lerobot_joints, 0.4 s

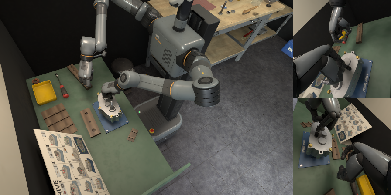R joints 105 72 -111 122 85 -27 24, 556 -91 979, 0 0 -100, 65 76 0, 10, tips 18 28 108, 26 65 109, 6 44 75, -13 40 67. L joints 110 74 -117 136 56 -32 63, 490 53 988, 0 -1 -100, -76 65 -1, 0, tips 23 -44 81, 24 -47 124, 6 -44 75, -13 -40 67. Torso joints 639. Base. Camera 689 599 1807, -37 -44 -82, -85 52 10
{"right_j1.pos": 104.9, "right_j2.pos": 72.4, "right_j3.pos": -111.1, "right_j4.pos": 121.6, "right_j5.pos": 84.8, "right_j6.pos": -27.3, "right_j7.pos": 24.0, "right_grip.pos": 10, "right_thumb_x.pos": 17.5, "right_thumb_y.pos": 27.7, "right_thumb_z.pos": 107.8, "right_index_x.pos": 25.6, "right_index_y.pos": 64.5, "right_index_z.pos": 108.8, "right_middle_x.pos": 5.6, "right_middle_y.pos": 43.9, "right_middle_z.pos": 74.6, "right_ring_x.pos": -13.1, "right_ring_y.pos": 40.2, "right_ring_z.pos": 67.1, "left_j1.pos": 110.0, "left_j2.pos": 73.7, "left_j3.pos": -116.7, "left_j4.pos": 135.7, "left_j5.pos": 56.4, "left_j6.pos": -32.3, "left_j7.pos": 62.6, "left_grip.pos": 0, "left_thumb_x.pos": 23.2, "left_thumb_y.pos": -43.6, "left_thumb_z.pos": 80.7, "left_index_x.pos": 23.5, "left_index_y.pos": -47.4, "left_index_z.pos": 123.9, "left_middle_x.pos": 5.6, "left_middle_y.pos": -43.9, "left_middle_z.pos": 75.3, "left_ring_x.pos": -13.1, "left_ring_y.pos": -40.0, "left_ring_z.pos": 67.0, "t1.pos": 639.0, "forward.pos": 0.0, "left.pos": 0.0, "turn_left.pos": 0.0}

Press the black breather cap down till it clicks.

{"right_j1.pos": 104.9, "right_j2.pos": 72.4, "right_j3.pos": -111.1, "right_j4.pos": 121.5, "right_j5.pos": 84.9, "right_j6.pos": -27.3, "right_j7.pos": 24.0, "right_grip.pos": 11, "right_thumb_x.pos": 17.6, "right_thumb_y.pos": 27.8, "right_thumb_z.pos": 107.8, "right_index_x.pos": 25.7, "right_index_y.pos": 64.1, "right_index_z.pos": 109.1, "right_middle_x.pos": 5.6, "right_middle_y.pos": 43.3, "right_middle_z.pos": 73.9, "right_ring_x.pos": -13.0, "right_ring_y.pos": 40.2, "right_ring_z.pos": 67.4, "left_j1.pos": 108.0, "left_j2.pos": 73.2, "left_j3.pos": -116.6, "left_j4.pos": 135.2, "left_j5.pos": 53.6, "left_j6.pos": -32.2, "left_j7.pos": 64.0, "left_grip.pos": 0, "left_thumb_x.pos": 23.1, "left_thumb_y.pos": -44.3, "left_thumb_z.pos": 80.7, "left_index_x.pos": 23.6, "left_index_y.pos": -47.2, "left_index_z.pos": 124.2, "left_middle_x.pos": 5.6, "left_middle_y.pos": -43.9, "left_middle_z.pos": 75.2, "left_ring_x.pos": -13.0, "left_ring_y.pos": -39.5, "left_ring_z.pos": 67.3, "t1.pos": 639.0, "forward.pos": -0.2, "left.pos": 0.0, "turn_left.pos": 0.0}
